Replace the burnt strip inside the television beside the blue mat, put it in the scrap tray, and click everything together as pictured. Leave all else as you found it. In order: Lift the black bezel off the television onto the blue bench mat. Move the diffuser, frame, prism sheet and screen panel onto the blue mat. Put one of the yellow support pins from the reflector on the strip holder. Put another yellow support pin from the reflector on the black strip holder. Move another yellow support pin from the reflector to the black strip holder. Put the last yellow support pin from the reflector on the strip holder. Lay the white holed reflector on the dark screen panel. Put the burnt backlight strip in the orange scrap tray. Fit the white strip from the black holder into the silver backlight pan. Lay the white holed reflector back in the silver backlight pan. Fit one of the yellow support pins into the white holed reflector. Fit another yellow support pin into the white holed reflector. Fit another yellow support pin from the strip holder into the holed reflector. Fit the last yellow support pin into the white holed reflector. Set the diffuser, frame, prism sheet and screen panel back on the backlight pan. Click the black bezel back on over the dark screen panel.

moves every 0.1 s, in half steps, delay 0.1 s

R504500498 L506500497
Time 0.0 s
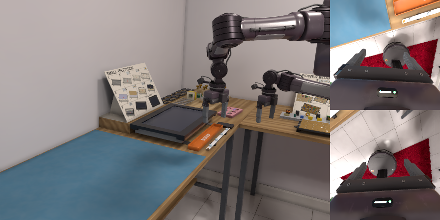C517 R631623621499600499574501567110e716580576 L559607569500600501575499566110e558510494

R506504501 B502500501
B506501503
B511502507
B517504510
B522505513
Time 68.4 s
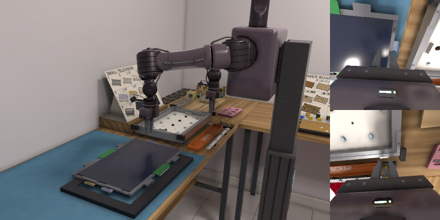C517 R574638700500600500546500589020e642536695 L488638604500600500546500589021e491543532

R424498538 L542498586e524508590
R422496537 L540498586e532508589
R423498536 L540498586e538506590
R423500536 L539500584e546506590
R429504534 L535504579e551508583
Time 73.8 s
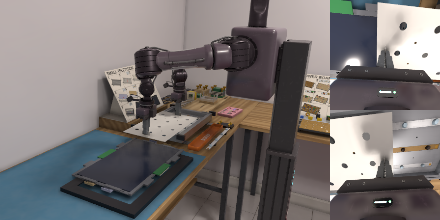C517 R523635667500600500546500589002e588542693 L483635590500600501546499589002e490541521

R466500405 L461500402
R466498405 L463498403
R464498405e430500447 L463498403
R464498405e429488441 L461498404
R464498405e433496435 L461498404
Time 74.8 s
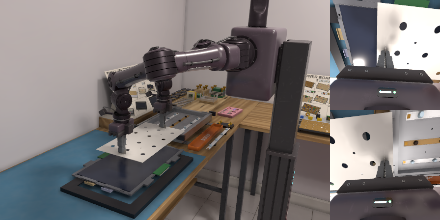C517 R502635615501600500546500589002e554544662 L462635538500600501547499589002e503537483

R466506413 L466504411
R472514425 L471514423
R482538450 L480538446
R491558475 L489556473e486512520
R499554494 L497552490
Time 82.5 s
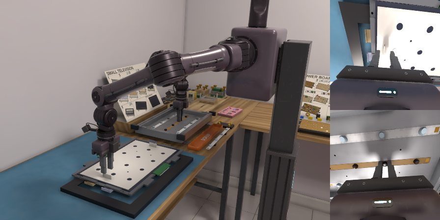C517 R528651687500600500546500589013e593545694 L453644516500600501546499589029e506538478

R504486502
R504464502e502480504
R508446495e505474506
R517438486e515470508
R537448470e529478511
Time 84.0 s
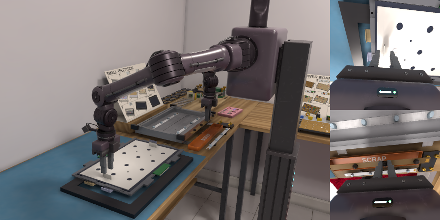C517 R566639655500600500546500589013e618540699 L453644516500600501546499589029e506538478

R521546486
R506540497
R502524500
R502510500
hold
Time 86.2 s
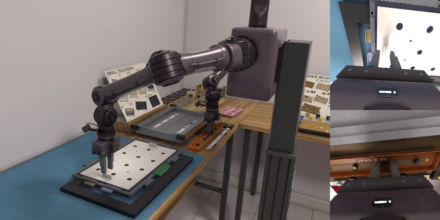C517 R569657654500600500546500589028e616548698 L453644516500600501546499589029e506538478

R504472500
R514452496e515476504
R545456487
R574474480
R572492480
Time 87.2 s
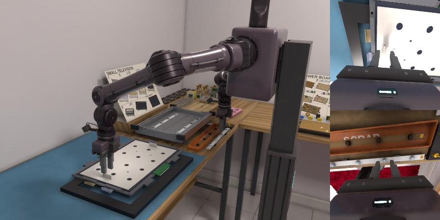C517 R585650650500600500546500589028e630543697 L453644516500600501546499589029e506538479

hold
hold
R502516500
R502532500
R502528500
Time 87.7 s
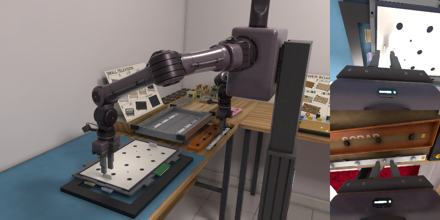C517 R585652650500600500546500589028e630544697 L453644516500600501546499589029e506538478

R502514500
R502504500
hold
R504500500
hold
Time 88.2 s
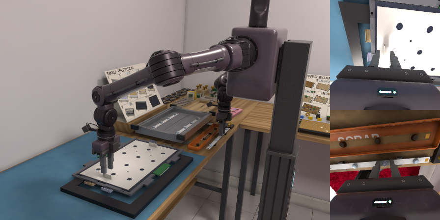C517 R585655650500600500546500589028e628545697 L453644516500600501546499589029e506538478

R502500500500500500471
hold
hold
hold
hold
hold
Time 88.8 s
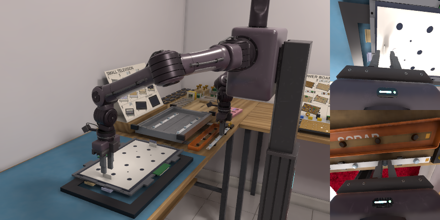C517 R585656650500600500546500589014e628546697 L453644516500600501546499589029e506538478

R502496500
R502474500
R500448502
R494430505
R485424512
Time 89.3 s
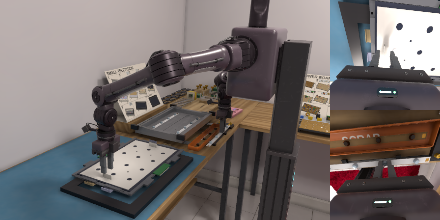C517 R585650650500600500546500589013e631543697 L453644516500600501546499589029e506538478

R461444528e485478506
R437472545e459484509
R419490555
R414498558
R414500558
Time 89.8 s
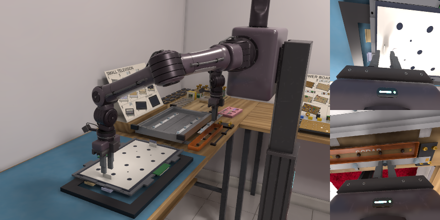C517 R571638659500600500546500589013e626539699 L453644516500600501546499589029e506538479

R414498560
R416498559
R414498560e435494497
R412498560
R414500558
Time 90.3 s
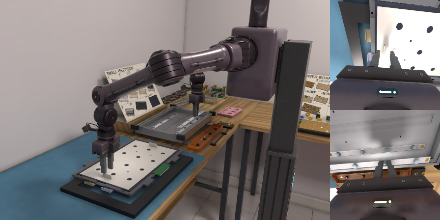C517 R547638675500600499546500589013e610539699 L453644516500600501546499589029e506538478

R425510550
R440524543
R465540526
R491550509
R502538502
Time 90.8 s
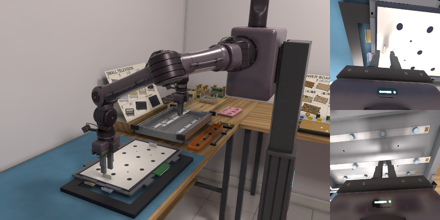C517 R528643687501600499546500589013e595542695 L452644516500600501546499589029e506538478

R504518500
hold
hold
R502500500
hold
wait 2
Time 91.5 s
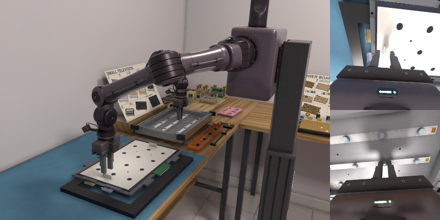C517 R528649687500600500546500589013e593544694 L453644516500600501546499589029e506538478

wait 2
R504502500
R502506498
R502508498
R502508500
R506504499
R508502499
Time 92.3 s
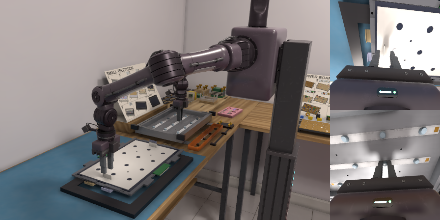C517 R528650687500600500546500589013e593545694 L453644516500600501546499589029e506538478

R508502501
R507500505
R504500504
R502502500
hold
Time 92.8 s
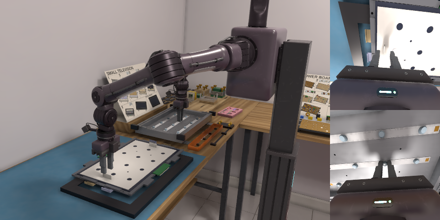C517 R529651687500600500546500589013e594545694 L452644516500600501546499589029e506538478

hold
hold
R502500500
hold
hold
R502500500500500500515
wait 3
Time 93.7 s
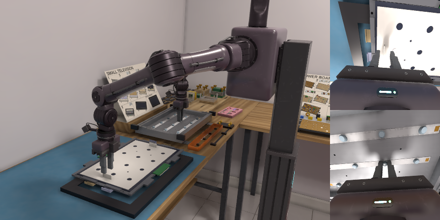C517 R529651687500600500546500589019e593545694 L453644516500600501546499589029e506538478

hold
hold
R502484500e496488500 L502490500
R502454496e505472506 L502476500
R496438484 L502470502
R488442463 L504472500
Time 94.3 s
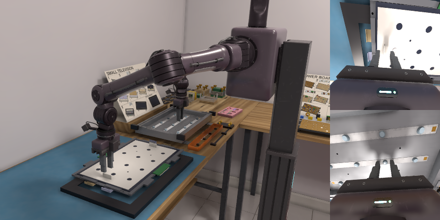C517 R529647687500600500546500589028e594542695 L452642516500600501546499589029e507538477

R477458440 L504480500
R469480419 L500490500
R466494405
R465500401e438510468 L502498500
R465500401e438510465 L504498500
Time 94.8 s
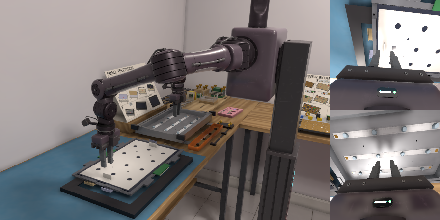C517 R522638669500600500546500589028e586541692 L452638516500600501546499589029e507537477

R467500401e435510459
R467500403e437510455
R465498403e434510447 L502496500
R465498401
R465498401
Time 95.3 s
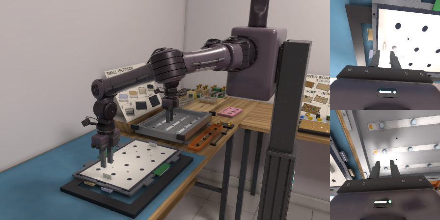C517 R512638642501600500546499589028e569544680 L452638515500600501546499589029e508537476

R465498403
R467500403
R465498403e447504417 L504498500
R465498403500500502500e450502411
R465498403e458502408
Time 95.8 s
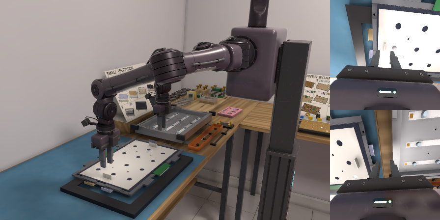C517 R501638615501600500546499589028e554547661 L452638515500600501546499589029e508536476

R468502405 L502500500
R473510422 L502508500
R487524453 L504524502
R496528482 L504528502
R500520498 L502518504
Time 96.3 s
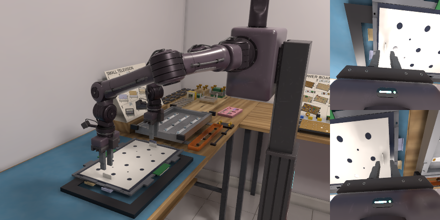C517 R493641592500600501546499589028e546549639 L452641515500600501546499589029e507537477

R502508502 L502506504
hold
R504498500
L504498498
hold
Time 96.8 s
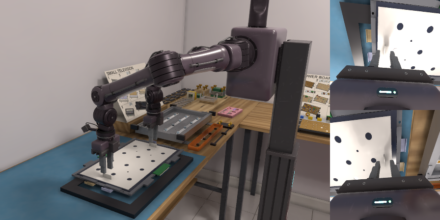C517 R493644592500600500546500589028e546550637 L452644515500600501546499589029e507538478

hold
hold
R506498503 L504498504
hold
hold
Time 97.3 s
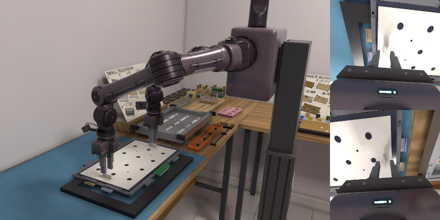C517 R493644592500600500546500589028e546550638 L453644515500600501546499589029e507538478

hold
R502516502500500500492 L502516500498500500491
R502534500 L502534500e488508519
R502530500 L502530500e486506520
R502514502 L502514500
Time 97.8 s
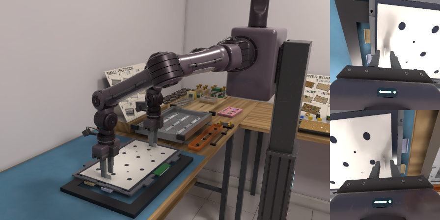C517 R493649592500600500546500589028e546552636 L453649515500600500546500589029e505539479

R504504502
hold
L502496502
hold
hold
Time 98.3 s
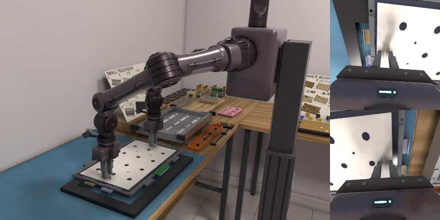C517 R493650592500600500546500589020e546553636 L453650515500600500546500589020e505540480

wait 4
L504498500
hold
hold
hold
R504498502500500500479 L502498500500500500480
hold
hold
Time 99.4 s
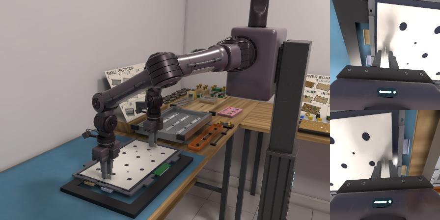C517 R493650592500600500546500589020e546553636 L452650515500600500546500589020e505540480

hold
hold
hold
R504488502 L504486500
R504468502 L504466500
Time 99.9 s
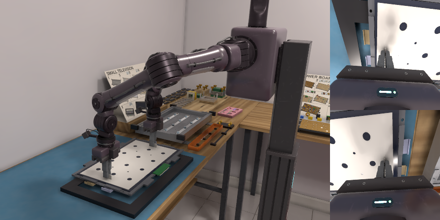C517 R493650592500600500546500589002e546553635 L452650515501600500547500589002e505540480

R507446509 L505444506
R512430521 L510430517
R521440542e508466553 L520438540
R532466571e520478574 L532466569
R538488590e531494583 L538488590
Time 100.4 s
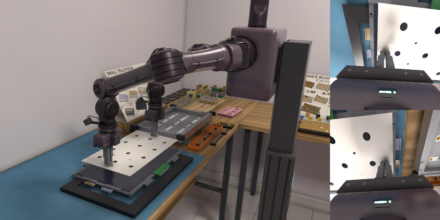C517 R495637596500600500546500589002e547547645 L454637519500600500546500589005e507536477

R541498600e539496584 L541496598
R543500602e545494582 L543498598
R545498600e548494575 L545498596
R545498600e552494569 L545498596
R545500600e557492566 L545500596
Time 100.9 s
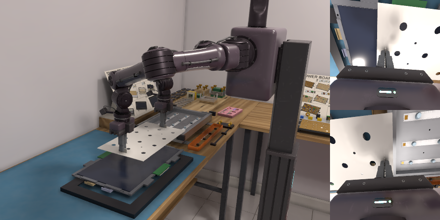C517 R505635622499600500546500589002e558545669 L465635546500600500546500589002e500537487

R545500602e559492560 L545500598
R545500602e562490556 L543500600
R543500602e560488548 L543498600
R543500602e559488542 L543498598
R545498600e565488539 L545498598
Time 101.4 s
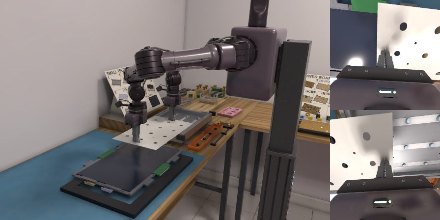C517 R516635649500600500546500589002e576542686 L476635573501600500546500589002e493539506

R545498600e564492533 L545500598
R543500600e557490526 L543500598
R543500600 L543500598
R543498600 L543500598
R543498598 L543500596
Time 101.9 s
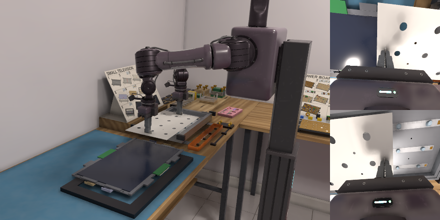C517 R528635677500600500546500589002e594539695 L488635600501600499546500589002e491542531

R541498598 L543500596e525504600
R543498598 L543500596e533500601
R543498596 L541498596
R543498596 L540500594
R534508577e502498502 L534510575
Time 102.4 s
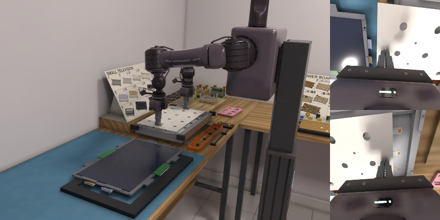C517 R539635704500600500546500589002e608537698 L499635627501600499546500589002e498544557

R521526544 L519526542
R508528517 L506532515
R500518500 L500522500
R500506496 L499510494
hold
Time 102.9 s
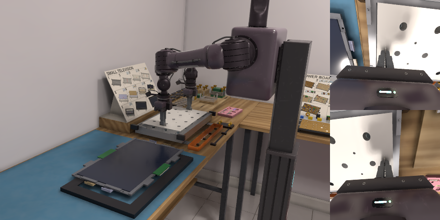C517 R544641716500600500546500589002e609539698 L504640639501600499546500589002e507547569

hold
hold
R502500498
R500500496 L498502496
R498502496 L497504494
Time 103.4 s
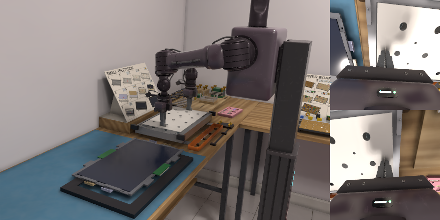C517 R544641716500600500546500589002e609539698 L504641639501600500546500589002e507547569

R498506496 L497506494
R502508496 L500508496
R504508496 L502508496
R502508498 L502508496
R502508498 L500508496
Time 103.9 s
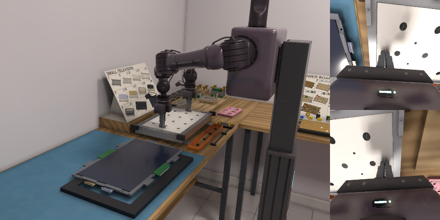C517 R543643716500600500546500589002e608540698 L503643639501600499546500589002e507549570

R502506498 L500510496
R502506498 L502508496
R502508498 L502508496
R502508498 L500508496
R502508498 L502508496
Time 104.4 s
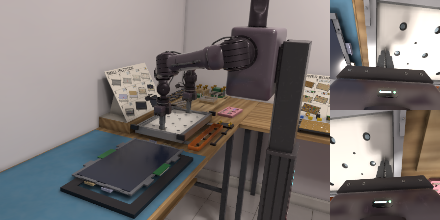C517 R543646716500600500546500589002e607541698 L503646639501600500546500589002e508550570

R502508498 L502508496
R502508498 L502508496
R502506498 L502506496
R502504498 L502506496
R502502498
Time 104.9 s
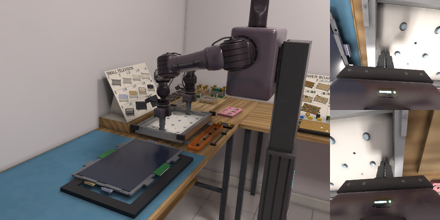C517 R543649716500600500546500589002e606542698 L503649639501600500546500589002e509552570

L500500496
hold
hold
R502502498500500500518 L502500496500502502518
hold
hold
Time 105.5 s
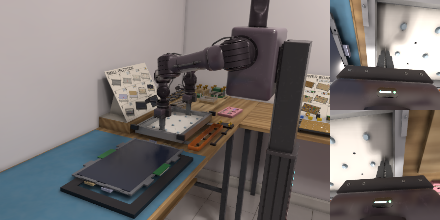C517 R543649716500600500546500589002e605542698 L503649639501600500547500589002e509552571

hold
L502498498
hold
R502480496 L502482496
R504452496 L499454492
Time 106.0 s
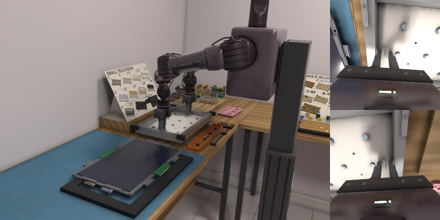C517 R543650716500600500546500589020e605543698 L503649639500600500547500588020e509552571

R507440493 L493440477500506500500e473464477
R515448490e519476504 L487448451500514500500e461464458
R525466485 L478468428500522500500
R528484483 L470486409500528500500
R532496480 L467496399500530498500
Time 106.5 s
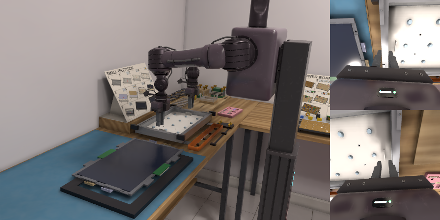C517 R547638714500600500546500589020e612537699 L499638627499600500558500582020e500544560

R534498480 L465498397500532498500
R534498480 L467500397500532500500e474484412
R534498482 L469500399500532500500e481478418
R534498482 L467500397500532500500
R534498480 L465498397500532500500
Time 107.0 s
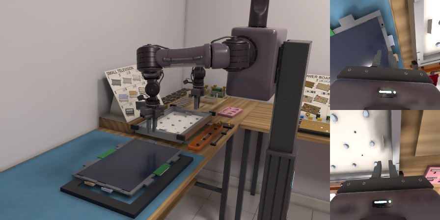C517 R556638709500600500546500589020e621537699 L490638600500600500580500560020e491540534

R532498480 L465498397500532500500
R532498480 L467500397498530500500
R532498480 L467500399498530500500e511482420
R534500482 L467498399500532500500e516482424
R534500482 L467498399500532500500e520484425
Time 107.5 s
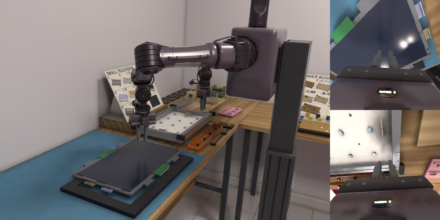C517 R564638705500600500546500589020e630536698 L480638572500600500594500534020e492536509

R534498480 L467500397500532500500e522486429
R532498480 L465500397500532500500
R532498482 L465498399500532500500
R532498482 L467500399500532500500
R532498482 L467500399500532500500
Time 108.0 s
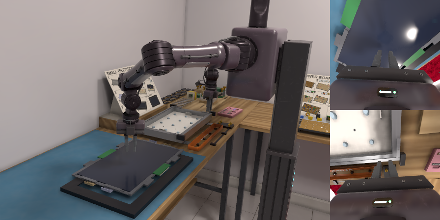C517 R573638700500600500546500589020e639536696 L470638544500600500600500504020e499532488

R534500482 L467500399498532500500
R534500482 L467498399498532500500
R534500482 L467498399500532500500e529494467
R532498482 L467500401500532500500e523498473
R532502482 L467500401500532502500e521506476
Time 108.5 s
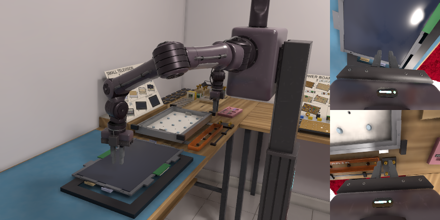C517 R582638695500600500546500589020e647535693 L461638517501600500597500474020e509532475

R533506484 L470500405500530500500e518508484
R527524487 L476500424498524500500
R517554492 L485504453498516502500
R508570497 L493508477500508502500
R504566500 L499508492
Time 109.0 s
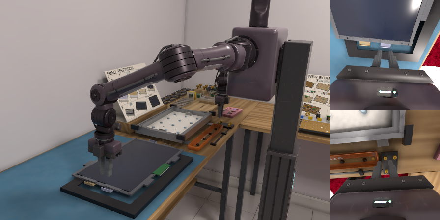C517 R589646692500600500546500589020e651535691 L454639497500600500589500454020e513533470

R502548500 L500504500
R502526500
R504510500
hold
hold
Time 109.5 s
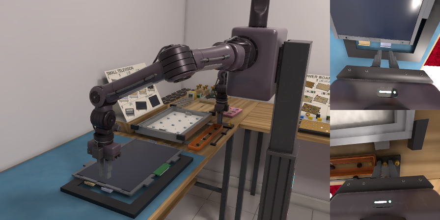C517 R589655692500600500546500589020e645537694 L454640497500600500589500454020e513533470

L502500500
hold
hold
R500500498
R500500496 L502498500
hold
